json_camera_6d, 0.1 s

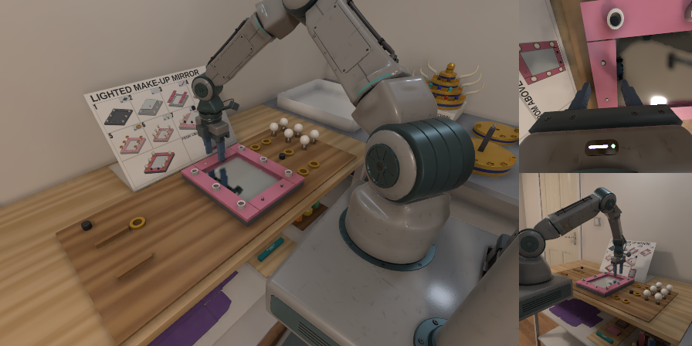R -146 -64 897, 0 81 59, 71 42 -57, 56. Base. Camera 534, 0 -81 -59
{"arm": {"position": [-0.146, -0.064, 0.897], "rotation": [0.701, -0.418, 0.578, 0.713, 0.415, -0.565], "gripper": 0.056}, "base": [0.000, 0.000, 0.000]}

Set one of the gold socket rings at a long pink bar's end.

{"arm": {"position": [-0.137, -0.074, 0.893], "rotation": [0.701, -0.418, 0.577, 0.713, 0.415, -0.565], "gripper": 0.056}, "base": [0.000, 0.000, 0.000]}
